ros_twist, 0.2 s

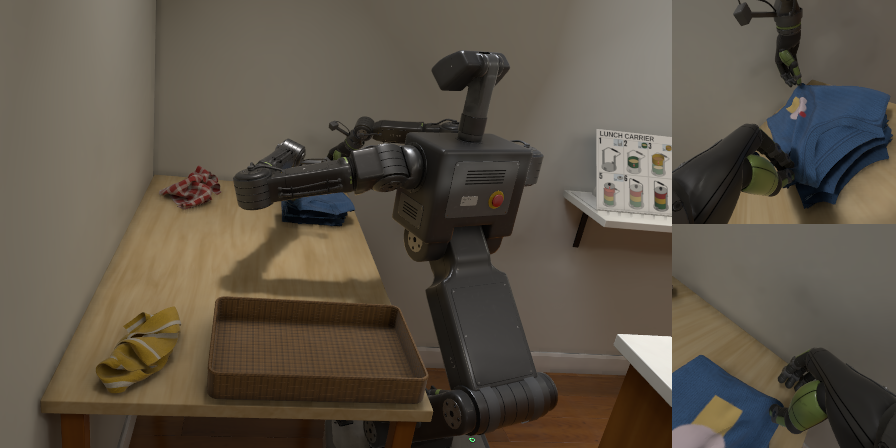R 652 56 87, -8 30 -95, 99 -9 -11, 32, tips 15 23 124, 21 70 125, 4 70 125, -13 71 121, -27 73 110. L 478 258 85, 15 -7 -99, -88 44 -17, 0, tips 15 -39 125, 21 -52 126, 5 -54 126, -12 -47 121, -28 -49 109. Base. Camera -1130 977 722, 81 -45 -38, -43 -89 13

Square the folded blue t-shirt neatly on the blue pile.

right_twist: {linear: {x: -0.041, y: -0.050, z: 0.087}, angular: {x: -0.03, y: -0.12, z: 0.25}}
right_gripper: {position: 0.031}
right_thumb: {thumb_x: 0.000, thumb_y: 0.000, thumb_z: 0.000}
right_index: {index_x: 0.000, index_y: 0.000, index_z: 0.000}
right_middle: {middle_x: 0.000, middle_y: 0.000, middle_z: 0.000}
right_ring: {ring_x: 0.000, ring_y: 0.000, ring_z: 0.000}
right_little: {little_x: 0.000, little_y: 0.000, little_z: 0.000}
left_twist: {linear: {x: 0.003, y: 0.002, z: 0.002}, angular: {x: 0.00, y: 0.00, z: 0.00}}
left_gripper: {position: 0.000}
left_thumb: {thumb_x: 0.000, thumb_y: 0.000, thumb_z: 0.000}
left_index: {index_x: 0.000, index_y: 0.000, index_z: 0.000}
left_middle: {middle_x: 0.000, middle_y: 0.000, middle_z: 0.000}
left_ring: {ring_x: 0.000, ring_y: 0.000, ring_z: 0.000}
left_little: {little_x: 0.000, little_y: 0.000, little_z: 0.000}
cmd_vel: {linear: {x: 0.000, y: 0.000}, angular: {z: 0.00}}
